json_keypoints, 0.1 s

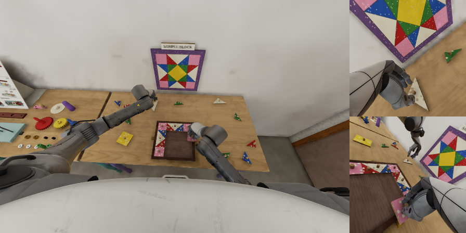R 423 -100 877, 0 0 -100, 84 54 0, 4, tips 17 40 134, 26 61 136, 7 59 135, -11 45 62. L 694 192 870, 0 -1 -100, -100 7 0, 27, tips 15 -29 134, 26 -73 135, 7 -73 135, -10 -43 71. Base. Head 2 57. Camera 125 3 1558, 54 2 -84, 4 -100 0
{"right": {"points": [422.5, -99.5, 996.6, 412.6, -106.4, 876.6, 432.7, -93.6, 876.6], "thumb": [16.8, 40.0, 134.0], "index": [26.0, 61.2, 135.7], "middle": [6.7, 58.8, 134.8], "ring": [-11.2, 45.2, 62.4]}, "left": {"points": [694.8, 192.7, 990.0, 670.6, 193.7, 870.1, 717.9, 190.1, 870.0], "thumb": [15.0, -29.0, 134.2], "index": [25.7, -72.7, 135.0], "middle": [6.6, -72.5, 135.3], "ring": [-10.4, -43.4, 70.9]}, "base": [0.0, 0.0, 0.000], "head": [0.036, 0.996]}

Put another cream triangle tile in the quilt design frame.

{"right": {"points": [374.7, -82.0, 995.0, 365.4, -88.0, 875.1, 382.1, -77.0, 874.9], "thumb": [16.9, 46.1, 132.8], "index": [25.0, 56.4, 133.8], "middle": [6.6, 57.2, 134.0], "ring": [-11.2, 45.9, 61.7]}, "left": {"points": [706.7, 197.5, 985.0, 683.3, 197.9, 864.9, 731.0, 197.7, 865.0], "thumb": [15.3, -28.1, 134.7], "index": [25.7, -73.1, 135.6], "ring": [-10.4, -43.4, 71.0]}, "head": [0.034, 0.995]}
